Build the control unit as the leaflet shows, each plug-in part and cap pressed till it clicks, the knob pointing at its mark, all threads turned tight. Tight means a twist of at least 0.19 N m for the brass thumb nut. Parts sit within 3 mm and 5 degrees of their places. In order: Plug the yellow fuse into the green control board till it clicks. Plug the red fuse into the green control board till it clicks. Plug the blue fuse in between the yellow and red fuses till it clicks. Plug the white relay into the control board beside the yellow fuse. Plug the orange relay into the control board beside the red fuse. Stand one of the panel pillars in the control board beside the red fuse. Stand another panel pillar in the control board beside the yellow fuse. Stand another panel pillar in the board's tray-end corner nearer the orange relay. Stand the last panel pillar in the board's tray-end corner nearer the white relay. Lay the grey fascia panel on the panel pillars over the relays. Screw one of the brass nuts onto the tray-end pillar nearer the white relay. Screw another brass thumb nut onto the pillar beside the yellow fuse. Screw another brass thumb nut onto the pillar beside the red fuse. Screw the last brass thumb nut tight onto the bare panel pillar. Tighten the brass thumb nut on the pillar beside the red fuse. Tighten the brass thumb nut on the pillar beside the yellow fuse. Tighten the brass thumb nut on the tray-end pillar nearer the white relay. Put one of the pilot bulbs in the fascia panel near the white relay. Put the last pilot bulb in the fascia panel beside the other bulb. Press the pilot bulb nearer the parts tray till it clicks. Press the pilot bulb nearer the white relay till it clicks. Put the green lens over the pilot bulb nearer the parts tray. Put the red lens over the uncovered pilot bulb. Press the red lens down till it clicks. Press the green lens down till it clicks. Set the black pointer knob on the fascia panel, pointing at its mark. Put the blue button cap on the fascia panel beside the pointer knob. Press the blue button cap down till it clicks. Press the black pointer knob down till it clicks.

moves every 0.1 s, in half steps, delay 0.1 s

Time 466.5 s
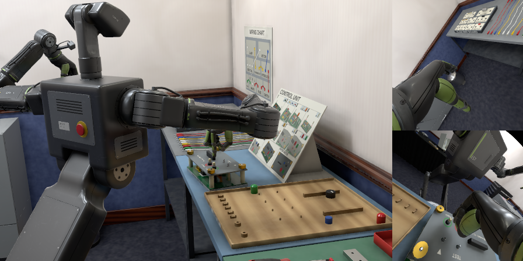C514 R510613618472594482409468472000t522543582i517546624m506544575r490540566l477539560e544574563 L367562712500600500469500405096t515512623i521394624m504394625r487393622l472396602e311561654

R501530496i500502501
R501526496i500502501
R501532496
R501538496
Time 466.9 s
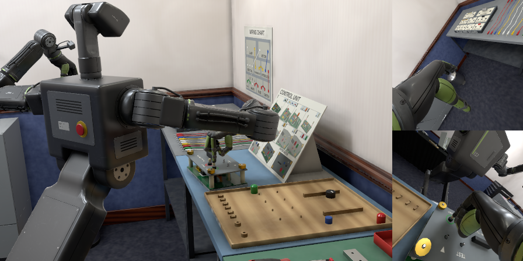C514 R510617618472594483410468472000t521544581i518547624m506544575r490540566l477539560e544576564 L366562712500600500469500405096t515512623i521394624m504394625r487393622l472396602e311561654

R503536496i499502500
hold
hold
Ri500501501
